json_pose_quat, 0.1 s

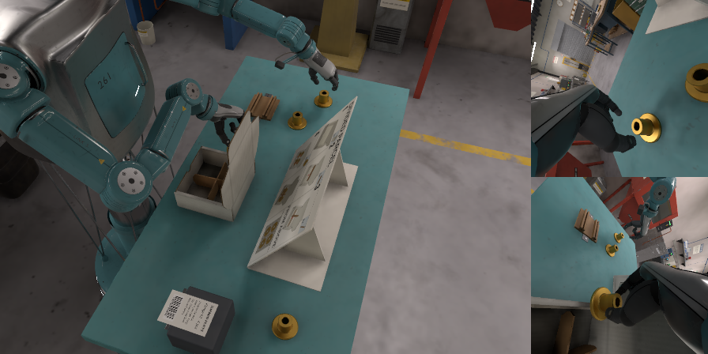R 406 49 124, 27 -20 -94, 61 79 1, 15, tips 16 25 124, 15 66 126, 6 45 63. L 589 399 77, 9 33 -94, -96 27 0, 29, tips 15 -16 124, 15 -78 125, 6 -44 74. Base. Camera 727 -762 1057, -18 60 -78, 96 27 -1
{"right": {"position": [0.406, 0.049, 0.124], "rotation": [0.163, 0.318, 0.933, -0.051], "gripper": 0.015, "thumb": [0.016, 0.025, 0.124], "index": [0.015, 0.066, 0.126], "middle": [0.006, 0.045, 0.063]}, "left": {"position": [0.589, 0.399, 0.077], "rotation": [0.138, -0.595, 0.785, 0.103], "gripper": 0.029, "thumb": [0.015, -0.016, 0.124], "index": [0.015, -0.078, 0.125], "middle": [0.006, -0.044, 0.074]}, "base": [0.000, 0.000, 0.000]}

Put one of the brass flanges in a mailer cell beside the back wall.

{"right": {"position": [0.407, -0.008, 0.123], "rotation": [0.161, 0.389, 0.904, -0.067], "gripper": 0.001, "thumb": [0.017, 0.041, 0.120], "index": [0.018, 0.051, 0.120], "middle": [0.006, 0.045, 0.062]}, "left": {"thumb": [0.015, -0.017, 0.124]}}
